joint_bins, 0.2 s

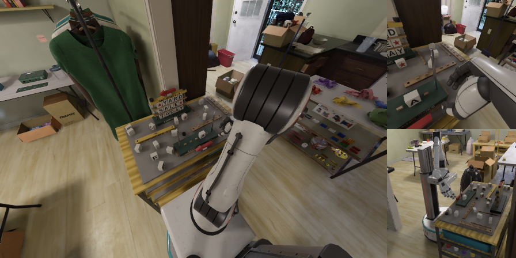R joints 66 10 136 80 36 -93, 398 -348 130, 37 31 -88, 61 -79 -2, 47, tips 22 33 177, 34 101 178, 9 101 178, -14 57 94, -30 56 84. Torso joints 540. Base. Head -31 49. Camera 7 114 804, 56 -34 -75, -52 -85 0

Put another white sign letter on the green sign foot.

129 138 107 81 141 143 88 128 128 128 128 127 128 128 128 128 128 128 128 128 128 128 128 128 128 128 128 128
